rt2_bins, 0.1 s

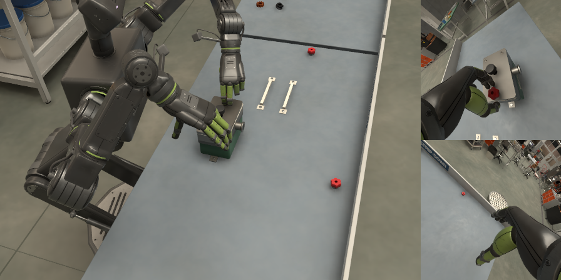R 378 -355 355, 0 0 -100, 100 0 0, 96, tips 15 -12 123, 21 106 124, 4 106 125, -13 107 122, -28 104 102. L 375 42 136, -1 2 -100, -14 99 2, 40, tips 15 -19 124, 23 -75 125, 6 -74 125, -10 -40 66, -22 -39 59. Base. Camera 565 -1064 1092, -16 68 -72, 98 16 -7

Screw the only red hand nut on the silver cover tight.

0 128 128 128 128 128 128 0 128 128 128 128 128 128 128 128 128 128 128 128 128 128 128 128 128 128 128 127 157 148 128 128 128 128 128 128 128 128 128 128 128 128 128 128 128 128 128 128
